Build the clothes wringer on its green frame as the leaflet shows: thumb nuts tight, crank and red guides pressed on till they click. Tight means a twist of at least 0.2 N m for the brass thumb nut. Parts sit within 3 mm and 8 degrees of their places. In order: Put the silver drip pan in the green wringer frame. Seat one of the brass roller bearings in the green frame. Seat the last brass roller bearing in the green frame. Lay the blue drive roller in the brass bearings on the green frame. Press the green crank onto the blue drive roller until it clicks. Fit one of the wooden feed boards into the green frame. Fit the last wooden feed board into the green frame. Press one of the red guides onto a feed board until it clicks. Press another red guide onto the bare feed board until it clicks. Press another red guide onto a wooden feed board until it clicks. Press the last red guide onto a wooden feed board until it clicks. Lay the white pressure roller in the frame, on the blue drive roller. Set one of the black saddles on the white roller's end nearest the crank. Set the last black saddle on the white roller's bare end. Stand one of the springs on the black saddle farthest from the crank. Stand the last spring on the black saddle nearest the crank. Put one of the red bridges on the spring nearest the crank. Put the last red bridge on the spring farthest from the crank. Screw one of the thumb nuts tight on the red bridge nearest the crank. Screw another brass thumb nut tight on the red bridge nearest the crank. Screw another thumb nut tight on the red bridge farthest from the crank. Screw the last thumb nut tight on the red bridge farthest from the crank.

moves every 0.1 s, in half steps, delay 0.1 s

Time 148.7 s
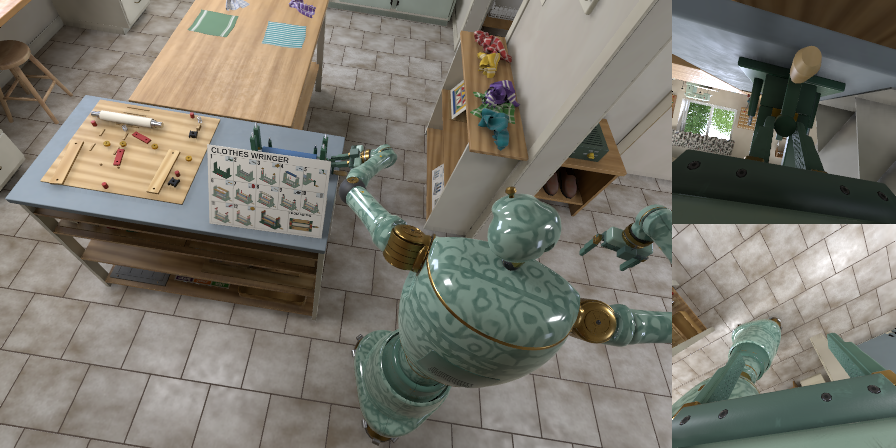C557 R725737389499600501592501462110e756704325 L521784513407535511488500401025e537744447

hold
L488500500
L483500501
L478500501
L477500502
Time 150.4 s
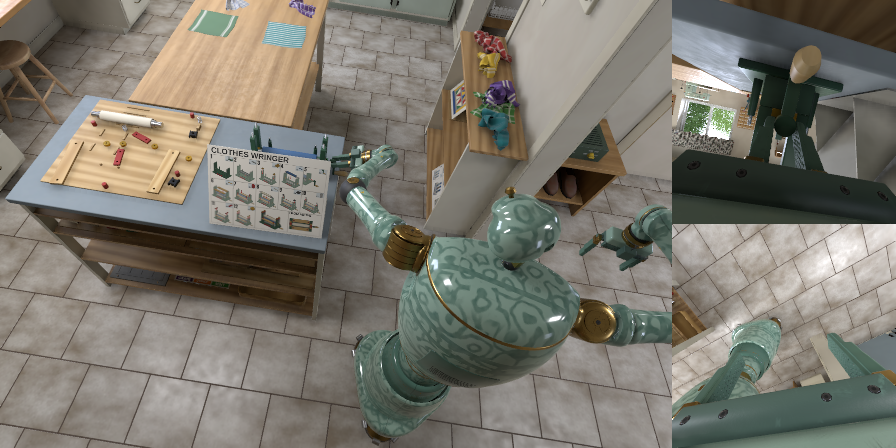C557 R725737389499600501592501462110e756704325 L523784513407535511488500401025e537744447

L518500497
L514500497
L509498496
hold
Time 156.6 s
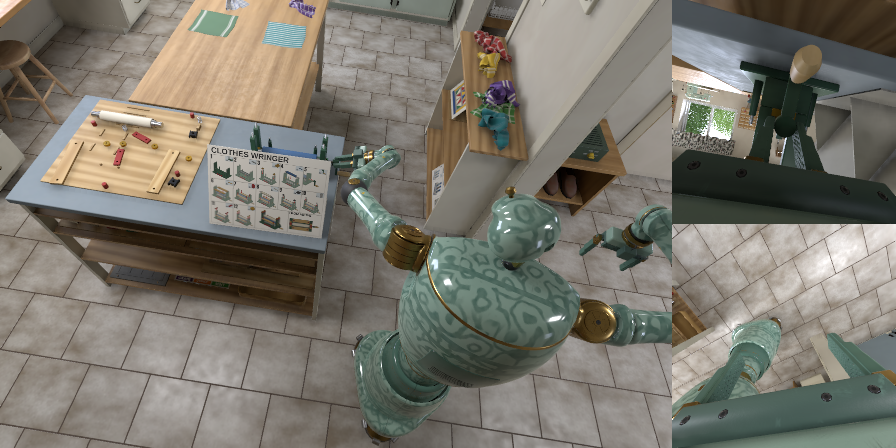C557 R725737389499600501592501462110e756704325 L524784512407535511488499401025e538746446

L488498500
L488500500
L488500500
L488498500
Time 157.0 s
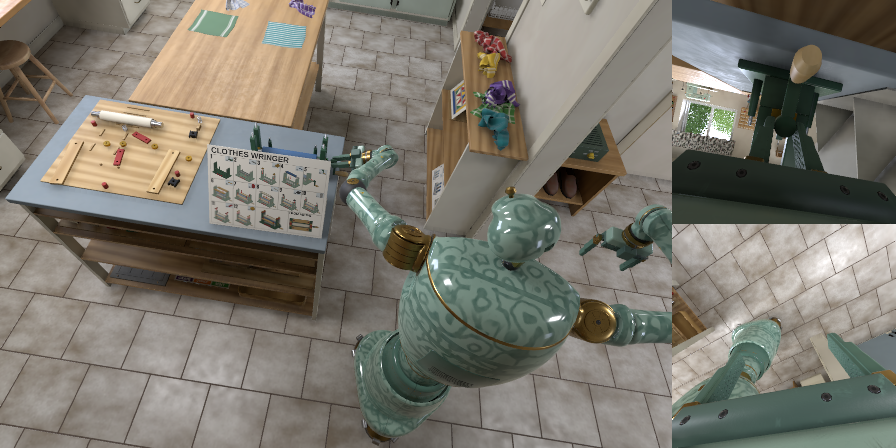C557 R725737389499600501592501462110e756704325 L522784513407535511488499401025e537745446

L488498500
L490498501
L490498501
hold
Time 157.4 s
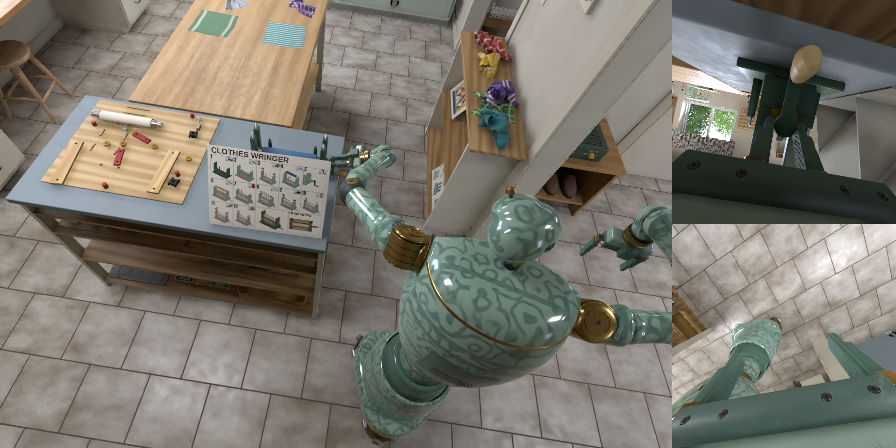C557 R725738389499600501592501462110e756704325 L521784513407536511487499401025e536744446

L498500499500500500500
hold
hold
hold
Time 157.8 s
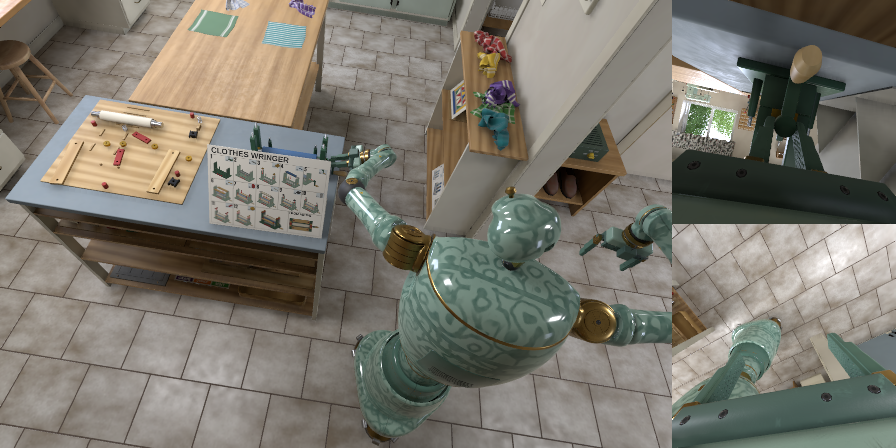C557 R725737389499600501592501462110e756704325 L521784513407536511487499401025e536745446

hold
L496500500
L486506500
L477512502
L473512502
L470512503
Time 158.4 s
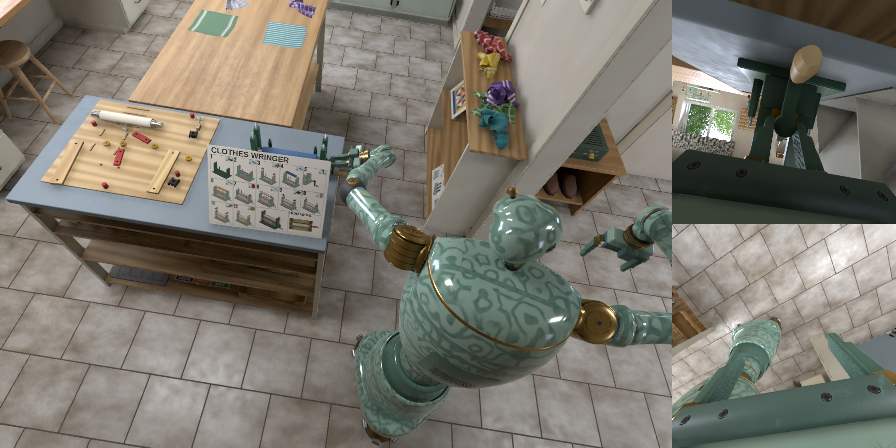C557 R726738388499600501592501462110e756704325 L521784513407536512487499401025e537744446

L470512503
L477510502
L497504498
L514498497
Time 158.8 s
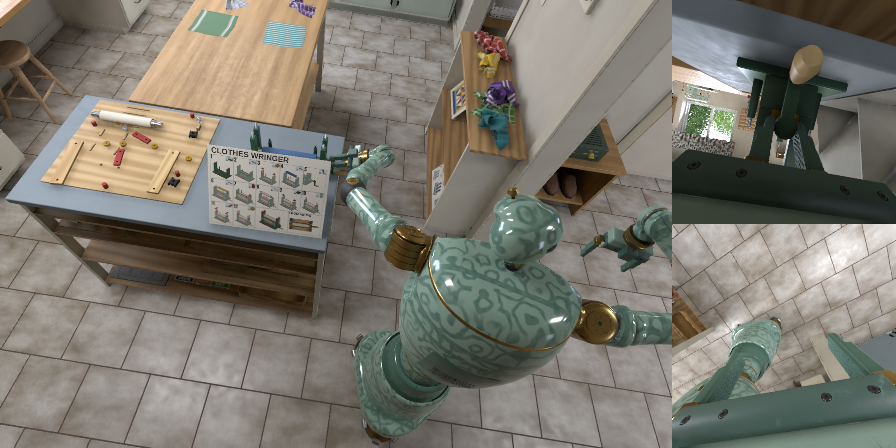C557 R726738388499600501592501462110e756705325 L520784513407536511488499401025e536745446

L517496496
L514496497
hold
hold
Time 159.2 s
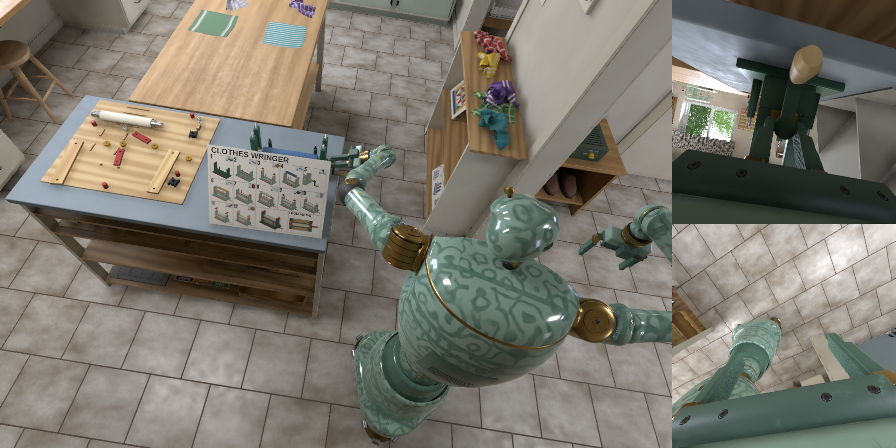C557 R725737389500600501592501462110e756705326 L520784513407536511487499401025e536745446

L501496498
L496496500
hold
hold
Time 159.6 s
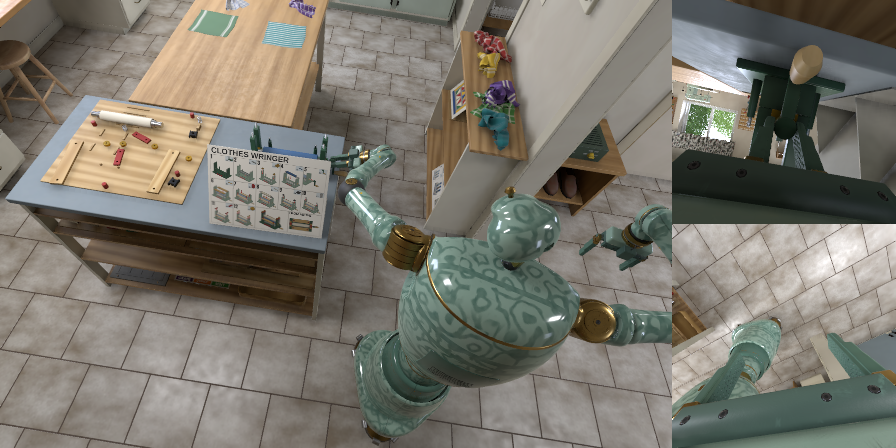C557 R725737389499600501592501462110e756704325 L520784513407536511487499401025e536745446

hold
L498498499500500500515
hold
hold
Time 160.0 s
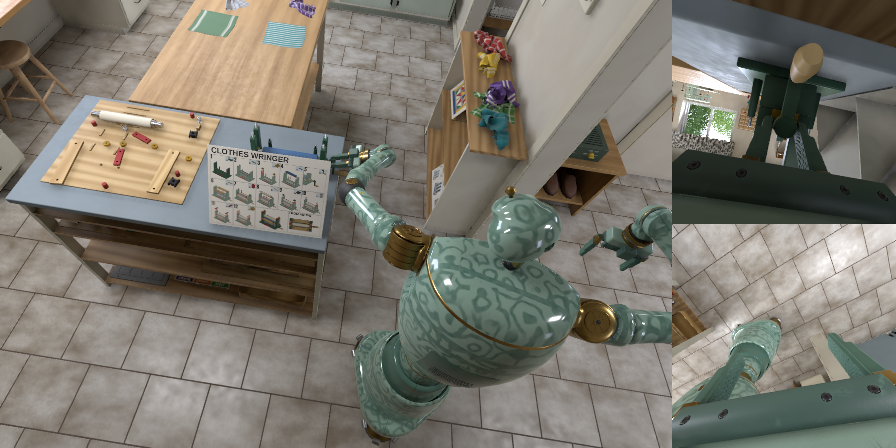C557 R725737389499600501592501462110e756704325 L520784513407536511488499401040e536745446

hold
L500500500
Le504522490
L502498501e508538486
Le511542483
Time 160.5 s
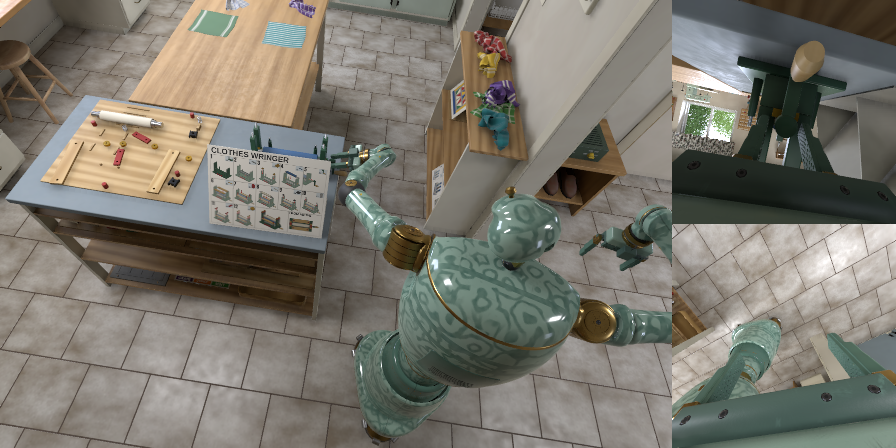C557 R725737389499600501592501462110e756705325 L520784513408536511488499401040e537749445

L498498499502500501500e512538484
Le515536483
L498498499e518536486
Le520534487
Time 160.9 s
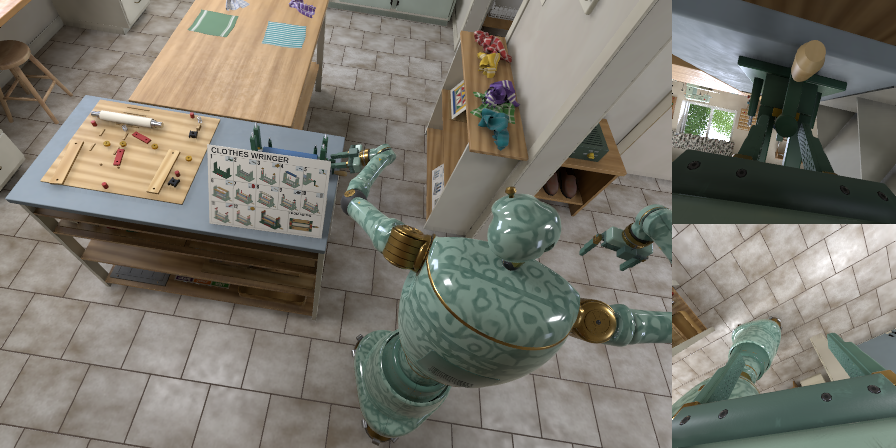C557 R725737389499600501592501462110e756704325 L520784513408537511488499401040e539754442

L500498500e522532488
Le525530487
Le526530488
L498498499e528528489
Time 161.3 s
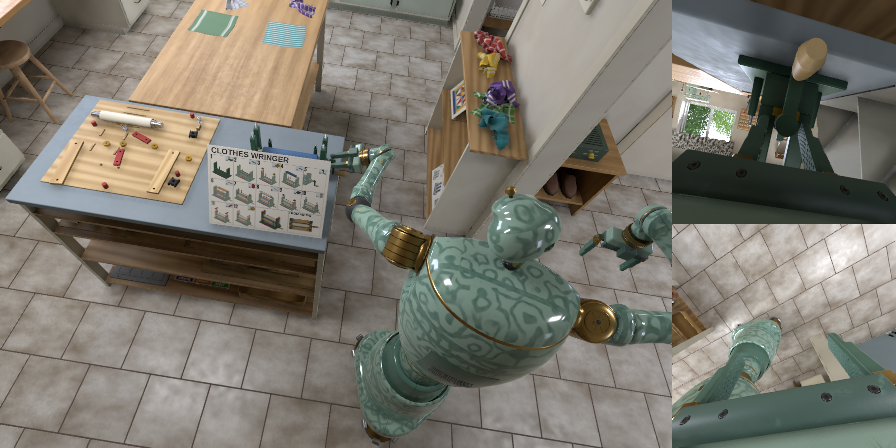C557 R725737389499600501592501462110e756704325 L520784513408537511488499401040e544761440

L500496500501500503500e530524490
Le532522490
L498498499e532522490
Le534520491
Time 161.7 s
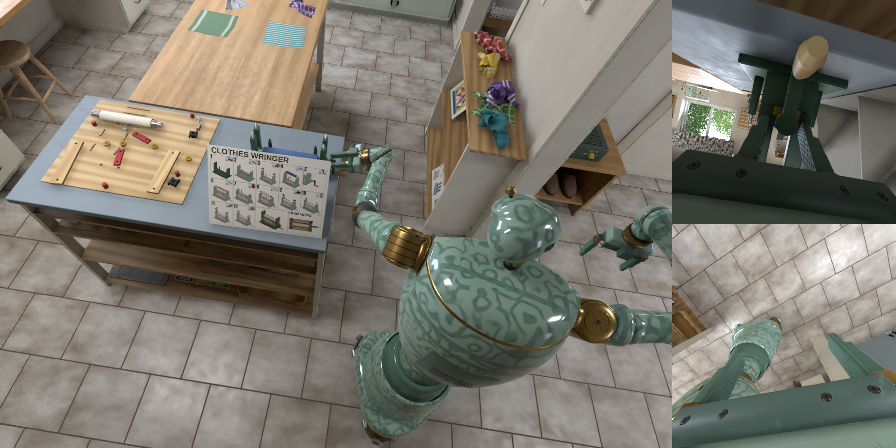C557 R725737389499600501592501462110e756705325 L520784513407536511488499401040e552768437

Le536518492
L501498498502500501500e538516493
L499498497e539514494
Le541510495
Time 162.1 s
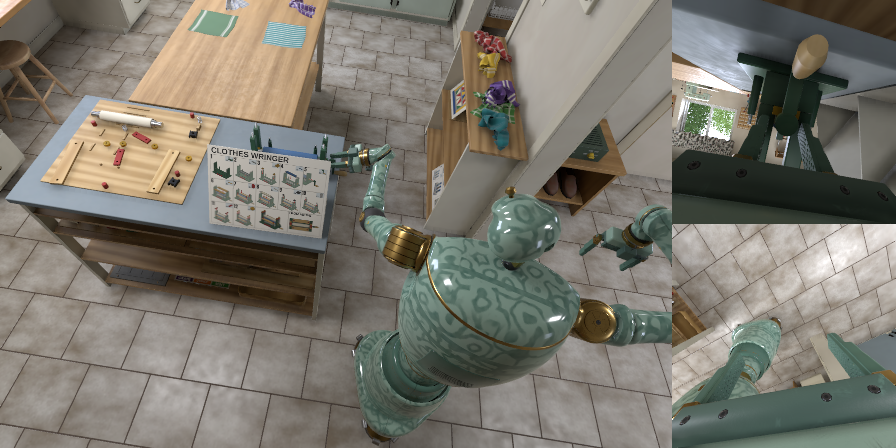C557 R725737389499600501592501462110e756705325 L520784513408536511487499401040e558770436

L498498499e543508496
L511498497e544506497
L539498494e545506495
L573498489503498499500e553504495
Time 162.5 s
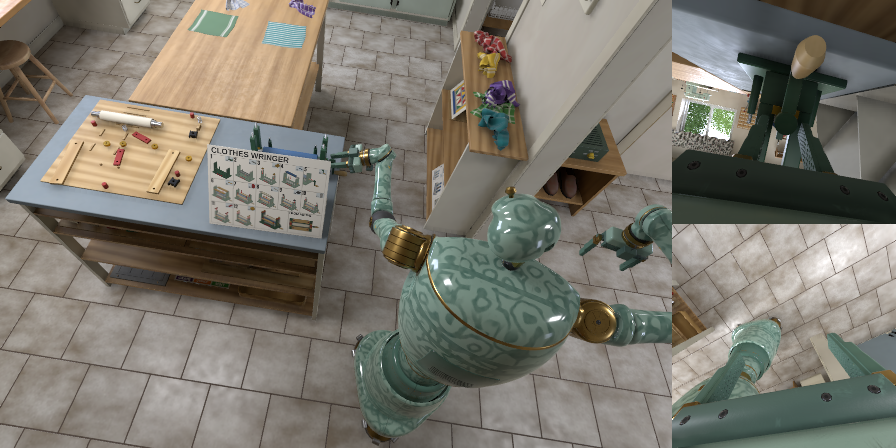C557 R725737389500600501592501462110e756704325 L522784513408536512487499401040e567772435

L602500484508494491500
L614496472513492482500
L611488454517490477500
L588478430518488476500
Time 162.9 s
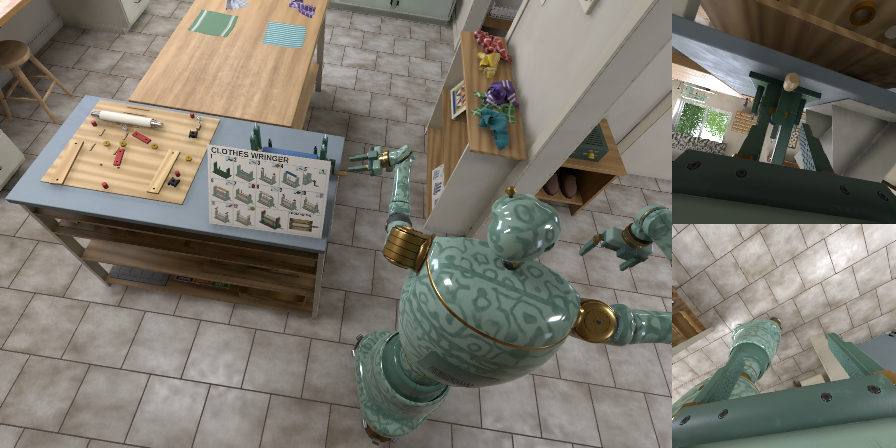C557 R725738389499600501592501462110e756704325 L546783507411545511492509401040e585773431

L548466408518486476500
L507456394518484476500
L475450390518482476500
L455450394515482476500
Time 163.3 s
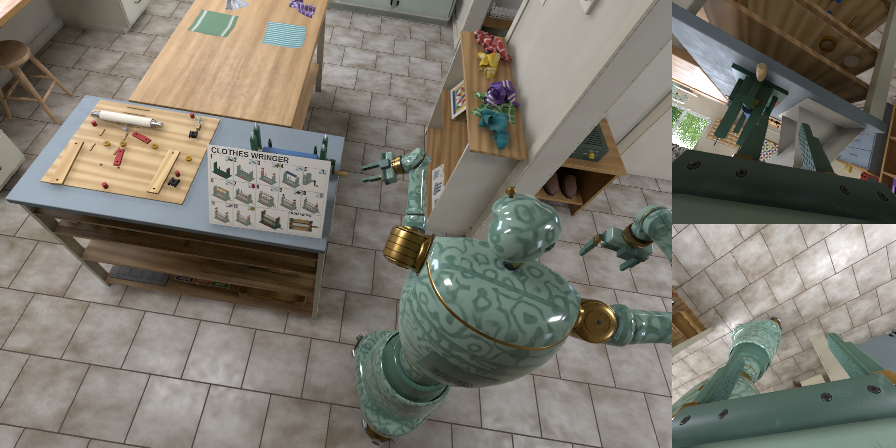C557 R725737389499600501592501462110e756704325 L552775489419558510503521402040e594777421

L446450398515482476500
L439450401514480478500
L435450405512480477500
L430450409512480477500
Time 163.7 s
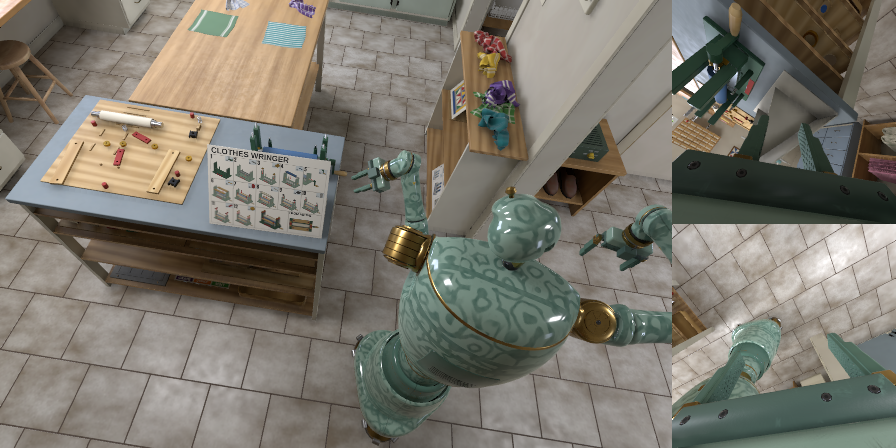C557 R725737389499600501592501462110e756704325 L540765468429570507519529406040e598778417

L425450413512478477500
L421450420512478477500
L416450424511478479500
L412450426511478479500e443414603
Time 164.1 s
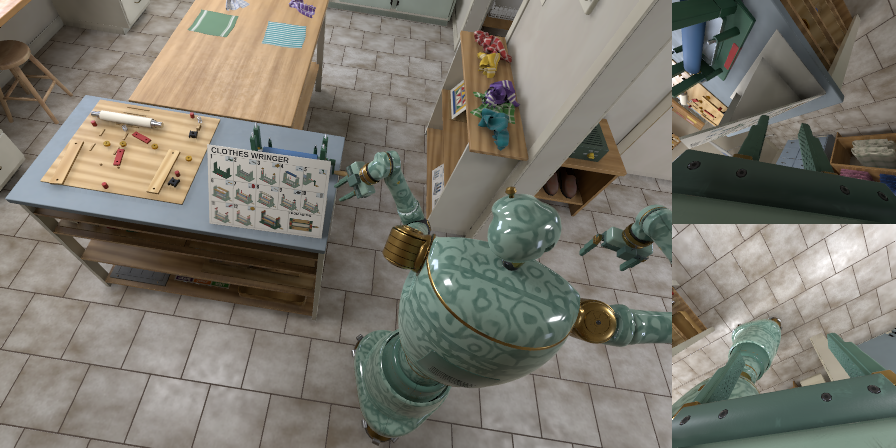C557 R725737389499600501592501462110e756704325 L522753449443582504541533415040e593766434

L408452428509476478500e425396602
L406458432507476478500e405392587
L402470434507476478500e386404565
L408490440507476481500e387430538
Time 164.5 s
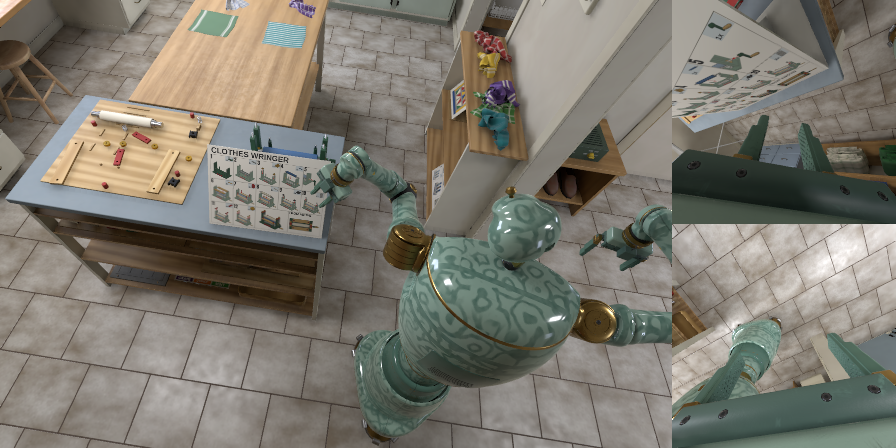C557 R725737389499600501592501462110e756704325 L505745437456590502557529423040e581749450

L430520454505480484500
L455538470503484488500
L479538485501488494500
L490526494502492497500
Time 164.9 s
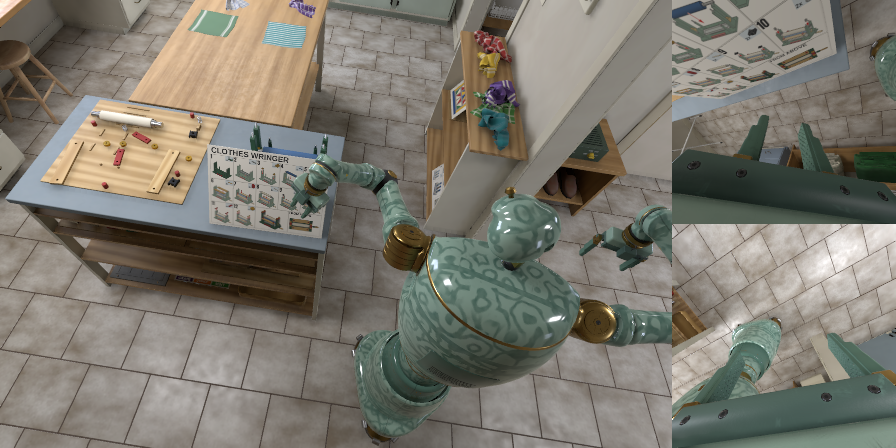C557 R725737389499600501592501462110e756704325 L492751428468595499571524433040e563741454

L497512498
L498502499500500500500
hold
hold
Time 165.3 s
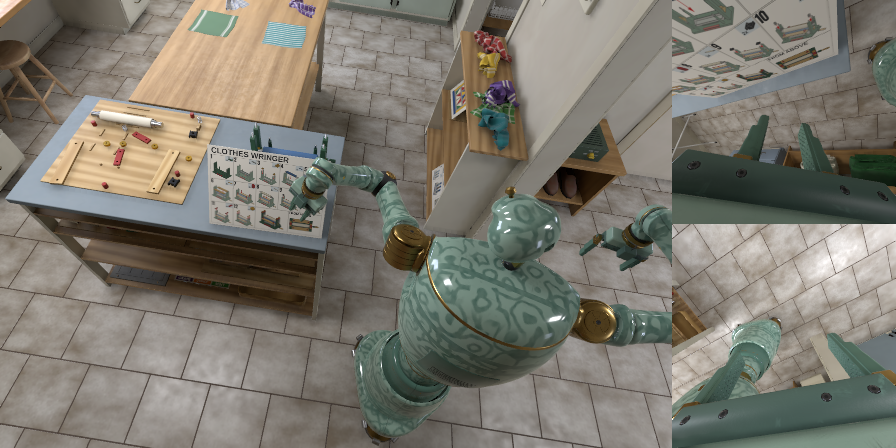C557 R725737389499600501592501462110e756704325 L492753428468595499572524434040e562742454

B499502499
B496509498
B493517497
B491521496
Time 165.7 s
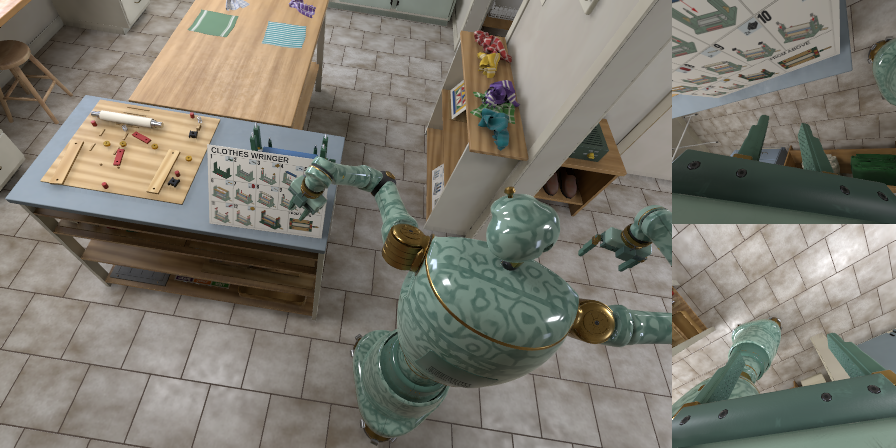C557 R723738388499600501592501461110e754704325 L490752429468595499571524434040e561742454

B492518496
B495510498
hold
B500501500
